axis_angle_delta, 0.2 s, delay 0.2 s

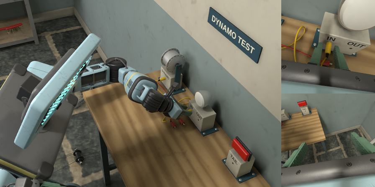R 352 -327 368, 79 24 -56, 37 -92 12, 110. L 648 329 63, 68 41 -61, 52 -85 1, 28. Base. Camera 551 -675 1067, -7 73 -67, 99 10 0

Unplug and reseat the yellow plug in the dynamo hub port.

right position: 0.0 0.0 0.0
left position: -0.5 -0.3 0.6; rotation: 0.19 -0.11 -0.98 0.2; gripper: 2.2
base: 0.0 0.0 0.0
